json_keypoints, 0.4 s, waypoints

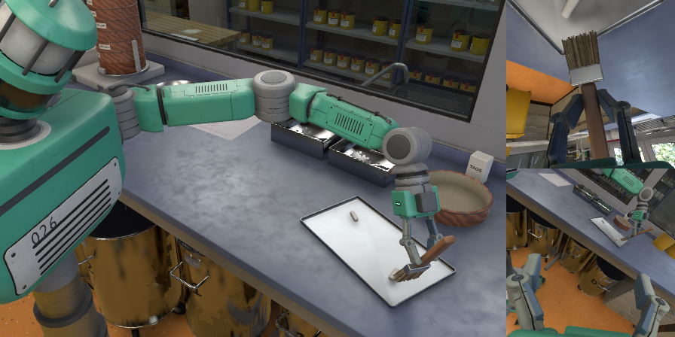R 364 -238 234, 16 91 -37, 97 -7 25, 116. L 728 209 131, 30 -47 -83, 84 54 0, 22. Base. Camera 620 -475 736, -28 79 -54, 95 32 -1
{"right": {"points": [345.2, -347.4, 278.8, 298.5, -233.1, 217.3, 429.9, -242.1, 251.2]}, "left": {"points": [690.9, 266.0, 230.0, 745.1, 220.6, 130.8, 710.0, 197.9, 130.9]}, "base": [0.0, 0.0, 0.000]}

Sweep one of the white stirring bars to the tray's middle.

{"right": {"points": [345.3, -347.5, 278.9, 298.7, -233.3, 217.2, 430.1, -242.2, 251.2]}, "left": {"points": [689.9, 265.0, 208.0, 735.0, 213.7, 108.8, 717.8, 202.7, 108.8]}, "base": [-0.1, -0.1, 0.000]}
